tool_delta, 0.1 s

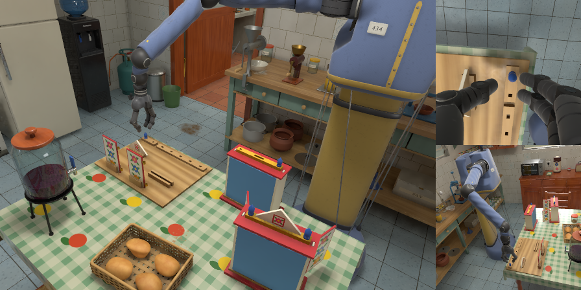R -338 779 1336, -1 100 -1, 58 1 81, 33, tips 0 -29 177, 15 27 178, -15 26 179. Base. Camera 880, 3 55 84, 100 -6 0

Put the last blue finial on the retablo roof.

R500500503500500500501t500500500i500500500m500500500 B500500500
